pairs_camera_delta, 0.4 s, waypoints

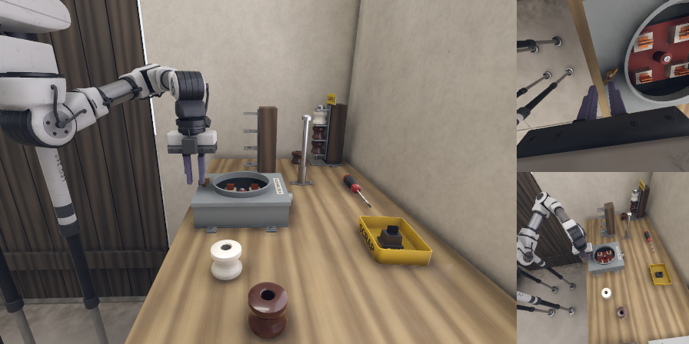R -159 18 652, -1 94 33, 100 -1 4, 19. Base. Camera 330, 1 -94 -33

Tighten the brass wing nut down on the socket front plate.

position x=-17 y=-9 z=+26 rotation rx=+0.0 ry=+0.0 rz=+0.2 grip=+11
